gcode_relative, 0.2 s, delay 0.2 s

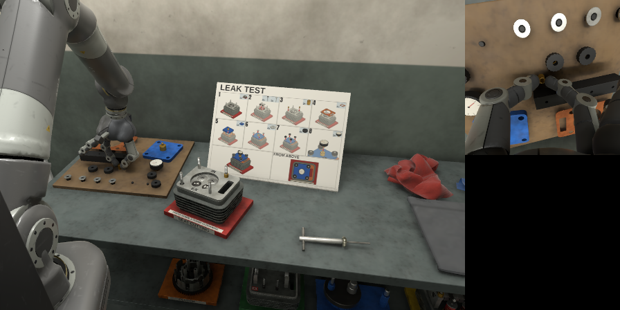R 644 -48 39, 8 14 -99, 48 86 16, 8, tips 0 -17 176, 30 123 158, 0 14 178, -30 122 159. Base. Camera -328 -270 622, 85 -14 -52, -16 -99 0

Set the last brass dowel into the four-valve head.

G91 G1 X-17.1 Y-14.3 Z17.6 A0.0 B0.0 C-1.7 S0.0
M100 (index) 0.0 -5.3 4.0
M100 (ring) 0.0 -5.0 3.9
